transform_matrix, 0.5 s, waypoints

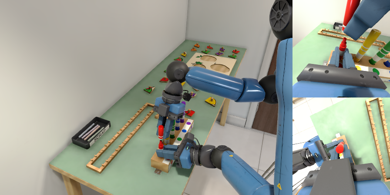R 404 222 142, -8 33 -94, 97 23 -1, 17. L 399 232 65, 87 40 -29, 41 -91 0, 17. Base. Camera -61 659 707, 66 -52 -54, -62 -78 -1
right matrix: -0.215 0.973 -0.083 0.404 0.917 0.230 0.326 0.222 0.337 -0.006 -0.942 0.142; gripper: 0.017
left matrix: 0.265 0.415 0.870 0.399 0.118 -0.910 0.398 0.232 0.957 -0.002 -0.290 0.065; gripper: 0.017
base: 0.000 0.000 0.000

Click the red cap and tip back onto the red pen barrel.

right matrix: -0.215 0.973 -0.082 0.405 0.916 0.230 0.328 0.222 0.338 -0.005 -0.941 0.134; gripper: 0.000
left matrix: 0.265 0.414 0.871 0.399 0.118 -0.910 0.397 0.232 0.957 -0.002 -0.290 0.064; gripper: 0.000
